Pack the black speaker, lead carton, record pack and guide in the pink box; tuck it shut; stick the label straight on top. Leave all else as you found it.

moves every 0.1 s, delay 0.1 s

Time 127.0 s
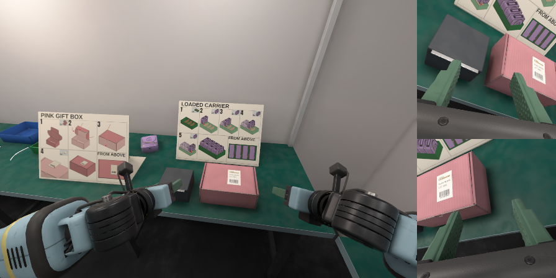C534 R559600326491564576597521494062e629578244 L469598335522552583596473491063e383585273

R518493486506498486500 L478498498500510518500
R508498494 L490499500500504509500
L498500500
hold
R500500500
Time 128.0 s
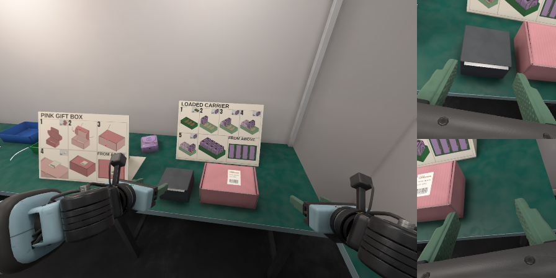C534 R568597320502558581600500498069e634575238 L460597334519558580597500477071e375576270

hold
hold
hold
hold
hold
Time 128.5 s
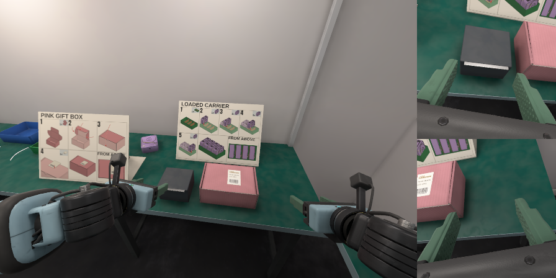C534 R568597320502558582600500498069e634575238 L460597334519557580597500477071e375576271

done
